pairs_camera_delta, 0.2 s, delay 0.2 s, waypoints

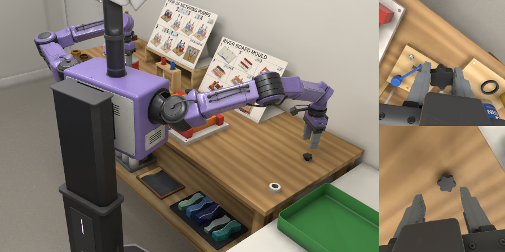R 474 59 1646, -4 86 51, 16 51 -84, 56. L -300 -279 1954, -4 86 51, -90 -26 36, 34. Base. Camera 958, 4 -86 -51

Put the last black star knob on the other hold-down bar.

R: position x=-1 y=+20 z=+6 | L: position x=-1 y=-1 z=+0 rotation rx=+0.2 ry=+0.6 rz=+0.1 grip=-10 | base forward=+0 left=+0 turn_left=+0.0
